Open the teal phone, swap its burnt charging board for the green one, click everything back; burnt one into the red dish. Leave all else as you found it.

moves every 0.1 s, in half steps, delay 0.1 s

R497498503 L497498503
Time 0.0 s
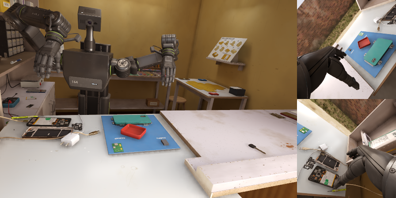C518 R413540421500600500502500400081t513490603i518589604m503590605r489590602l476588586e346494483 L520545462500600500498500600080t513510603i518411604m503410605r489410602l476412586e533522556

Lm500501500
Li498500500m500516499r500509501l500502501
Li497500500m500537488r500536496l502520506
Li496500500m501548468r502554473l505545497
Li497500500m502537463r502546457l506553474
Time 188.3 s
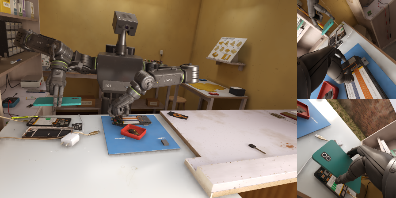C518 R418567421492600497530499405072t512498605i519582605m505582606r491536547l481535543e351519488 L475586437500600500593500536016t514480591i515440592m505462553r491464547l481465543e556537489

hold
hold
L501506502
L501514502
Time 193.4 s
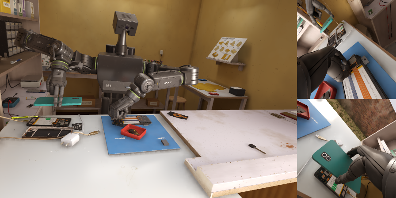C518 R418567421492600497530499405072t512498605i519582605m505582606r491536547l481535543e352519488 L475588436500600500593500537002t514471590i515449591m505463562r492467555l482468550e556538489

L575468534500476500500t499520501i497479499
L599472545500468500500t498516502i498485502
L615478551500466500500t499508502i499493502
L621486551500466500500e581494600
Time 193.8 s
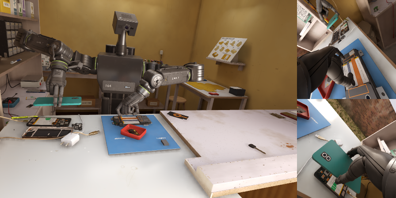C518 R418566421493600497530499405072t512498605i519582605m505582606r491536547l481535543e351519488 L489584442499600499585501552034t513492592i512428593m505463562r492467555l482468550e568535500

L624490552502468499500
L622492553502470499500
L622494553502470499500
L622496553502470499500
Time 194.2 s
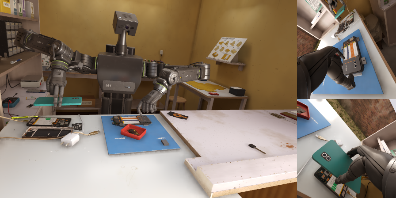C518 R418567421493600497530499405072t512498605i519582605m505582606r491536547l481535543e351519488 L507582450499600499576501565035t513493593i512428593m505463562r492467555l482468550e578535514

L624498552502470499500
L624500552502468499500
L619502552501466497500
L614504550501464497500
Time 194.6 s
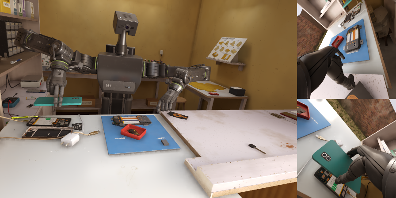C518 R418567421493600497530499405072t512498605i519582605m505582606r491536547l481535543e351519488 L528582458499600500563501578035t513493593i512428593m505463562r492467555l482468550e586541534

L596506542501466497500
L574508532500472500500
L545506520500482500500
L522504510
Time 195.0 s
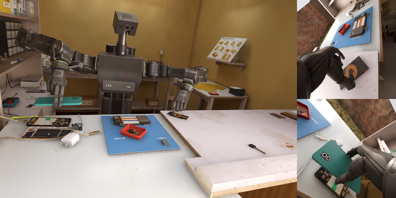C518 R418567421492600497530499405072t512498605i519582605m505582606r491536547l481535543e352519488 L544583465499600499547501588035t513493593i512428593m505463562r492467555l482468550e588546552

hold
hold
hold
L499508503
L500518504
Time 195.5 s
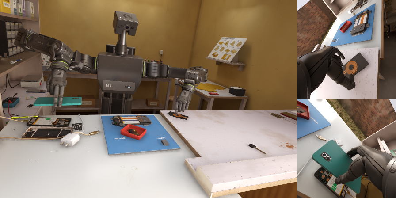C518 R418567421492600497530499405072t512498605i519582605m505582606r491536547l481535543e352519488 L545584465500600500546501589035t513493593i512428593m505463562r492467555l482468550e588547553

L500522504
L499520503t500498498i501503498
L499516503t500497499i501503500
L499512503t500492498i501507499m500500498r500499499l501499499
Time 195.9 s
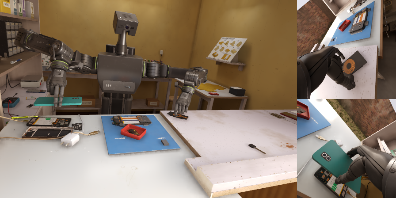C518 R418567421492600497530499405072t512498605i519582605m505582606r491536547l481535543e352519488 L545587466500600500546501589033t513492592i513430592m505463562r492467555l482468550e587547554

Lt500498500i500502500m499500500r500499500l501500500
Lt500494499i500506498m500500499r500500499l501499499
L501502502502500499500t500498500i500502499m500500498r500500498l500500498
Lt501494499i501505499
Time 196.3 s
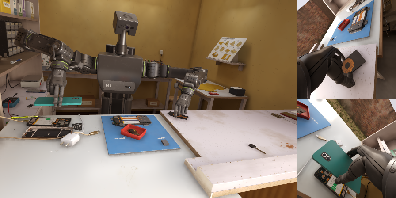C518 R418567421492600497530499405072t512498605i519582605m505582606r491536547l481535543e352519488 L545588466500600500546501589027t513488591i513433591m505463561r492466554l482467549e587547554

Lm500500497r500500498
Lt500495499
hold
Li500505499
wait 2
L482488494500492500500
L464478487500484500500
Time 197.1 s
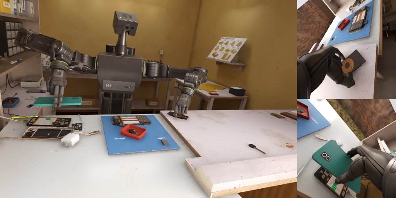C518 R418567421492600497530499405072t512498605i519582605m505582606r491536547l481535543e352519488 L545588466500600500545500589027t513488591i513433591m505463558r492466552l482467547e588547553

L438472476499474498500
L414472467499464498500e491462412
L394478460500458500500t500494499i501507499m500500499r500499498l500499499
L381482455498456501500
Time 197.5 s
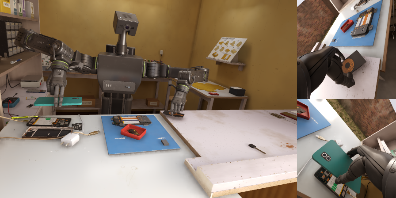C518 R418567421492600497530499405072t512498605i519582605m505582606r491536547l481535543e352519488 L535584461500600501531499595027t513488591i513433591m505463558r492466552l482467547e587542540

L376488452498458501500t500492498i501508498m500500498l500499498
L373492451498458501500t500491498i501509498r500499498
L373498451498458501500e415440345
L374502453498458501500t500490498i501511497m500499498l500500499e390424353
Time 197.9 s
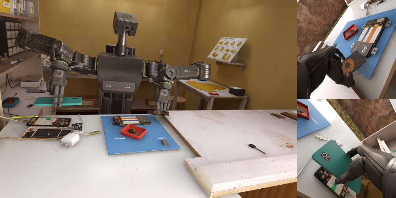C518 R418567421492600497530499405072t512498605i519582605m505582606r491536547l481535543e352519488 L514582453501600501507499600026t513487591i513433592m505463556r492465550l482466545e577533515

L379506455498456501500e371410370
L389510458498456501500t500489497i502513496r500500499l500499499e359408392
L410516466498460501500e368426419
L433520476498466501500t500487497i502514496m500500499r500499498l500499499e392448444
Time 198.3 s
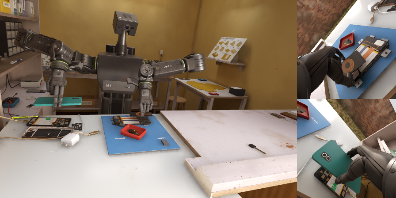C518 R418567421492600497530499405072t512498605i519582605m505582606r491536547l481535543e352519488 L494584444500600501482499598027t513487591i513433592m505462555r492465549l482465544e555518495

L462516488e430472467
L483508496498490501500
hold
hold
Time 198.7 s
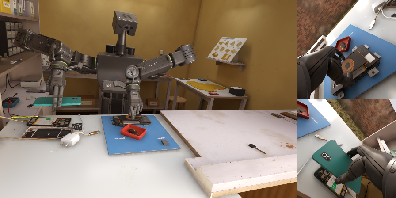C518 R418567421493600497530499405072t512498605i519582605m505582606r491536547l481535543e352519488 L487586442500600500470500595027t513487591i513433592m505462554r492464547l481465543e546514491

hold
hold
L503506501500502500500
L503514501500504500500e495498498
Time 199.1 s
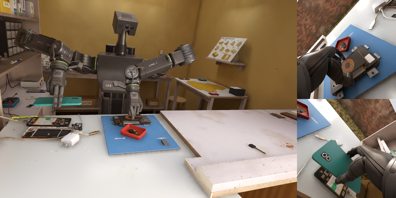C518 R418567421493600497530499405072t512498605i519582605m505582606r491536547l481535543e351519488 L487587442500600500470500595027t513487591i513433592m505462554r492464547l481465543e547514491

L503518501e491494499
L503516501e487490499
L503516501e488496497
L503522501
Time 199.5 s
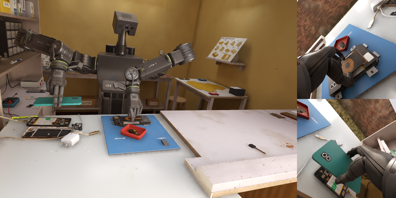C518 R418566422493600496530499405072t512498605i519582605m505582606r491536547l481535543e352519488 L488588442500600500472500596027t513487591i513433592m505462554r492464547l481465543e545513491

L503526501
L502530499
L502530499
hold
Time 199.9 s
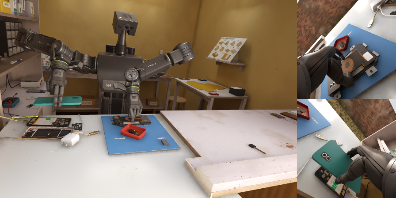C518 R418566422493600496530499405072t512498605i519582605m505582606r491536547l481535543e352519488 L487589442500600499472501596027t513487590i513432590m505462554r492464547l481465543e545513491

hold
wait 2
L503512501
L503502501t501490499i501510499m500500499l500500499
L502498499t500497500i500504500l500500499
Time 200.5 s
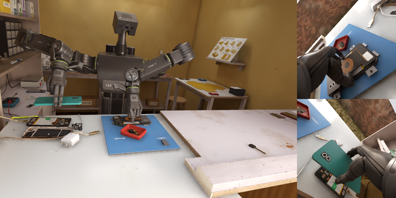C518 R418567422493600496530499405072t512498605i519582605m505582606r491536547l481535543e352519488 L487589442500600499471501596027t513487590i513433590m505462554r492464547l481465543e545513491

Rt501535498i500481501 Lt500500499i500499500m500500501l500500501
Lt499501500i500498500m500500501l500500501
Lt499502500i500497501
Lt500503501i500497502
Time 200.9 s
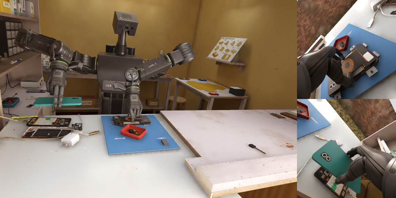C518 R418567421493600497530499405072t512498605i520582605m505582606r491536547l481535543e352519488 L488589442500600500472500596029t513489591i513432590m505462554r492464547l481465544e545513491

hold
Lt500502501
hold
L502494504
L503486503t500502502i500498502
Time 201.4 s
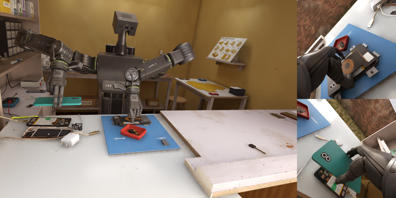C518 R418567421493600497530499405072t512498605i520582605m505582606r491536547l481535543e351519488 L488589441500600500472500596033t512491591i513430592m505462554r492464547l481465544e545513491

L509466505t500507508i500493509m500501504r500502502l501502502
R506498504 L518446507t500510511i499487513m500500505r500501502l500501502
R526498511 L541430515t501515510i500487510m500500505r500502505l501502504e540470548
R553498519 L564420523t501513505m500500505r500501503e558468567
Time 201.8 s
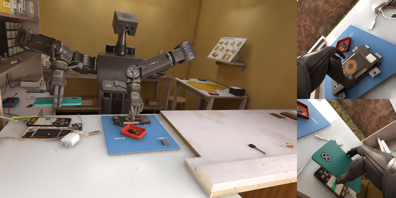C518 R418567421493600497530499405072t512498605i520582605m505582606r491536547l481535543e352519487 L489583442500600500472500596046t512500601i512418603m505463558r492465549l481466545e548510495

R588500528502498499500 L584420530t500508501i500495500l500500503
R612502533t503535498i498481501 L596426533500498500500i500497499r500500502l500500501
R625506539e588458450 L604434535l500500501
R629506539e599458452 L606440536t500501500l501500501
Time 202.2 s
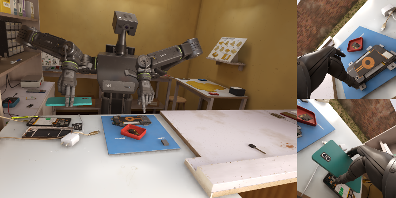C518 R433567425493600497531500405072t512498605i520582605m505582606r491536547l481535543e362513481 L503570446500600500471500596059t513510603i513412604m505463562r492466552l482467548e562507510

R630508541e606462453 L609446537r500500502
R628510542e611470455 L610450539l500500501
R627514540e616476460 L607456537
R626518540e620484465 L602460535502498499500r500500501
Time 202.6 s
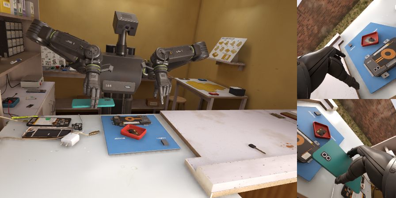C518 R454568432492600498531500405072t513498605i519582605m505582606r491536547l481535543e381507473 L521561452500600500471500596060t513511603i513413604m505463562r492466555l482467549e574512526

R625524539502500499500e623492468 L586468529
R623530539e623502472 L568474523
R615540536t501535498e621512477 L541484515
R603550533e611520481
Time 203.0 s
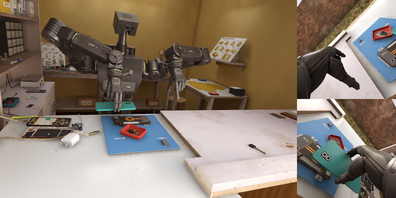C518 R476573438492600498530501405072t513498605i519582605m505582606r491536547l481535543e402506469 L536556457499600500470500595060t513511603i513412604m505463562r492466555l482467550e580519536

R575556525
R546554517
R522538510
hold
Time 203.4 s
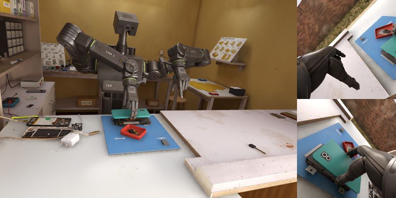C518 R489582442492600498531501405072t513498605i519582605m505582606r491536547l481535543e414510466 L538555457500600500470500595060t513511603i513412604m505463562r492466555l482467550e580519537

hold
Rt500535498i500481501
hold
hold
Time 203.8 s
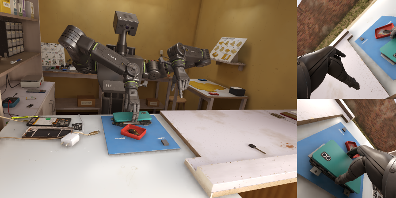C518 R489583442493600498531501405072t513498605i520582605m505582606r491536547l481535543e414510466 L537555457500600500470500595060t513511603i513412604m505463562r492466555l482467550e580519537

hold
hold
R494500500 L494498502
hold
R494500500
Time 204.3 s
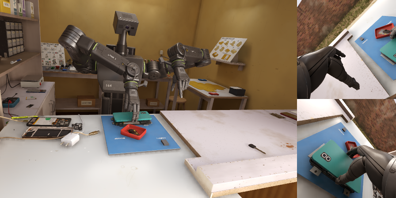C518 R489583442493600498531501405072t512498605i520582605m505582606r491536547l481535543e414511466 L537555457500600500470500595060t513511603i513412604m505463562r492466555l482467550e580519537

L496498502
R496498502
hold
Rt503535498i498481501
hold
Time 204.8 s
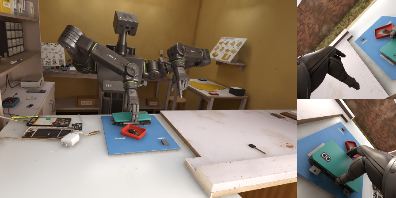C518 R489583442493600498531501405072t512498605i520582605m505582606r491536547l481535543e414511466 L537555457500600501470500595060t513511603i513412604m505463562r492466555l482467550e580519537

hold
hold
hold
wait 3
R499510503496500502500t501532499i499482501m500485499
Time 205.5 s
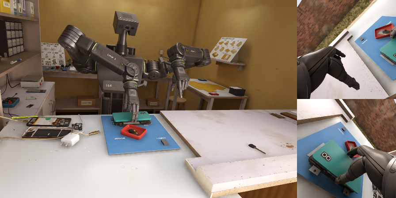C518 R489583442493600498531501405072t513498605i519582605m505582606r491536547l481535543e414511466 L537555457500600500470500595060t513511603i513412604m505463562r492466555l482467550e580519537

R500518504493498505500t501528500i499484502m500487500
R500520506493498505500t501525501i499486502m500488500
R500514504t500523501m500489500
R497508503t500522501i500487501m500490500
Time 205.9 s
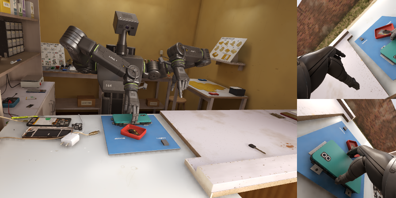C518 R489586442491599495531499405073t513497605i519582605m505582606r491536547l481535543e416511466 L537555457500600500470500595060t513511603i513412604m505463562r492466555l482467550e580519537

Rt500516501i500491501m500493500
Rt500506501i500497501m500498500
Rt500499500i499501500m500501500
Rt500499500i499501500m500501500
Rt500498500i499501500m500501500
Rt500498500i500502500m500502500
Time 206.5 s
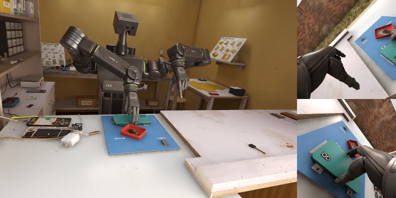C518 R489587442490599495532498405078t513494604i519585605m505585605r491536547l481535543e416512466 L537555457500600500470500595060t513511603i513412604m505463562r492466555l482467550e580519537

Rt500496499i500504499m500505500r500499501l500500501
Rt500496499l500500502
Ri501503499r500500504l500499503
Rr500499504l501498505
Rr500499506l501498503
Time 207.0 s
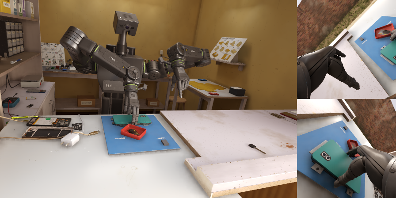C518 R489587442490599495532498405081t513490603i520589604m505589606r491535549l481535545e416512466 L537555457500600500470500595060t513511603i513412604m505463562r492466555l482467550e580519537

Rl500500502
Rr500500504l500500501
Rr500500502l500500501
hold
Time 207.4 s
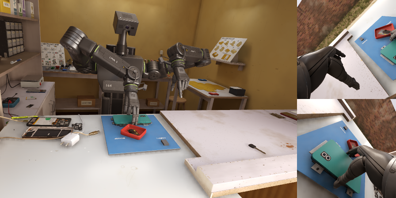C518 R489587442490599495532498405081t513490603i520589604m505589606r491534555l482533549e416512466 L537555457500600500470500595060t513511603i513412604m505463562r492466555l482467550e580519537

Rl501500501
hold
hold
hold
Rl500499501
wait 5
R498490501503502497500
R498482501505502496500t500502501i500493502m500498500
R498476501505500496500t500508501i500487501m500492499
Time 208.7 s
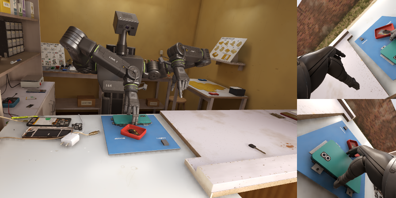C518 R489586442491600496531499405081t513490603i520588604m505589606r491534555l482533550e415511466 L537555457500600500470500595060t513511603i513412604m505463562r492466555l482467550e580519537

R498478501t500511501i500484501m500489500
R498482501t500512500i500491500m500488500
R498488501t500512500i500506500m500487500
Rt500502500i500498500m500499500
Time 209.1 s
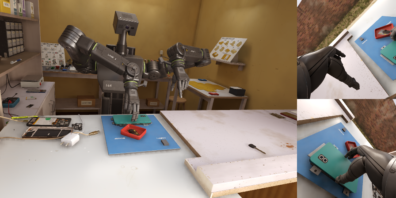C518 R489583442492600498531500405060t513503604i520576606m505575605r491534555l482533550e414511466 L537555457500600500470500595060t513511603i513412604m505463562r492466555l482467550e580519537

Rt500506501i500491500m500497500r500500499l500500499
Rt500504500i500494500m500497500r500500501l501500500
Rt500504500i500497500
Rt500502500i500499500m500496500r500500501l500500501
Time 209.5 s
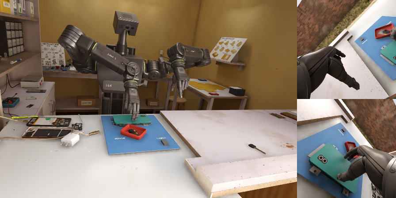C518 R489583442492600498531500405050t513509605i520572606m505571605r491534556l482533550e414510466 L537555457500600500470500595060t513511603i513412604m505463562r492466555l482467550e580519537

R499500503t500501500i500497500m500499500
R499502503t500506499i500494499m500497499r500500498l500500499
Rt499500500i500500499m500499500r500500499l501500500
R496502502i500501500
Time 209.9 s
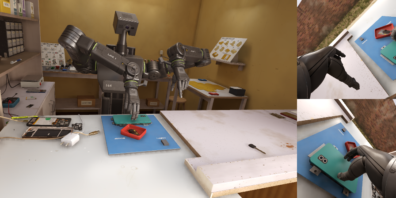C518 R489583442492600498531500405043t513512604i520567605m505568605r491534555l482533550e414511466 L537555457500600500470500595060t513511603i513412604m505463562r492466555l482467550e580519537

R496502502r500500501
R496502502t500499500e505498502
R498504501
R499506503
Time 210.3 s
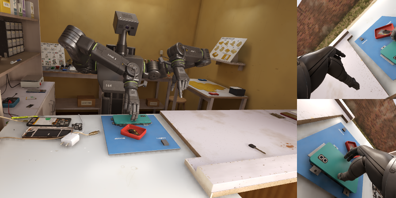C518 R489583442492600498531500405047t512509605i520570605m505569605r492534556l483533550e414510466 L537555457500600501470500595060t513511603i513412604m505463562r492466555l482467550e580519537

R499508503
R497510503
R496514502i500499500
R498518501
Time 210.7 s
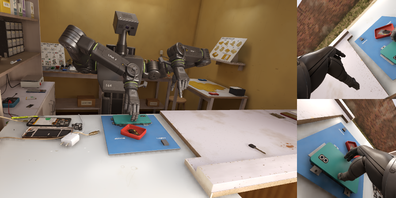C518 R489584442493600497531499405047t512510605i520570605m505569605r492534556l483533550e414511466 L537555458500600500470500595060t513511603i513412604m505463562r492466555l482467550e580519536

R498522501
hold
R496522502
Rt501500500
Rt502500500i501498500
hold
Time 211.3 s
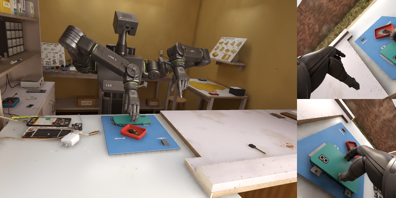C518 R489584442493600497531499405048t512509604i520570605m505569605r492534556l483533550e415511466 L537555458500600500470500595060t513511603i513412604m505463562r492466555l482467550e580519536

R496520502
hold
Rt502501501i501498501
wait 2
R496514502m500501500
R492486501t502494500i501505501m500507500
R486452502t503486500i501512500m500512500
R470416500t501481498i501520498m500516500e459460522
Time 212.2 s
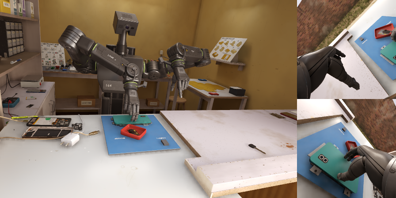C518 R489582442492600498531500405057t514504605i521574606m505575605r492534556l483533550e413510466 L537555457500600501470499595060t513511603i513412604m505463562r492466555l482467550e580519536

R451394503t499484498i499515498m500515500e439450530
R430394503t498491499e423454533
R419402504e413460535
R410412499e411456546
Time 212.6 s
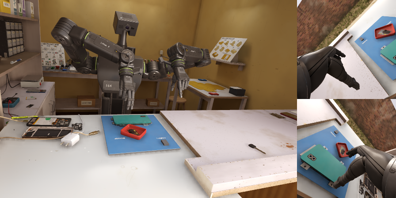C518 R479565442493600497531500405081t513488603i520589604m505589605r492534556l483533550e401502472 L537555458500600500470500595060t513511603i513412604m505463562r492466555l482467550e580519537

R410424499e414462547
R418440502e424476541
R434454502e438490528
R458472503
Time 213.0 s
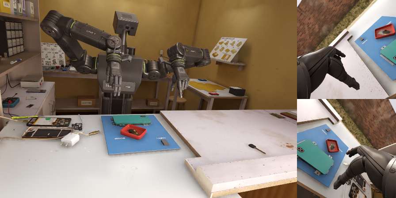C518 R466554442493600497531500405081t513489603i520589604m505589605r492534556l483533550e387497479 L537555457500600500470500595060t513511603i513412604m505463562r492466555l482467550e580519537

R478486500
R492496501
hold
hold
